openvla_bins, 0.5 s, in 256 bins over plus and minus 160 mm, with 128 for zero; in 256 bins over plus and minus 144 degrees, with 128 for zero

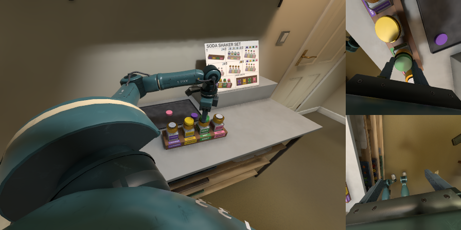R 522 160 168, 0 77 64, 59 52 -62, 110. L 158 8 571, 6 78 63, 37 -60 71, 45. Base. Head 54 40. Camera 510, 0 -77 -64

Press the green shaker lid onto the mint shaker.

128 128 128 128 128 128 255 127 132 131 129 127 130 81 128 128 128 128 128
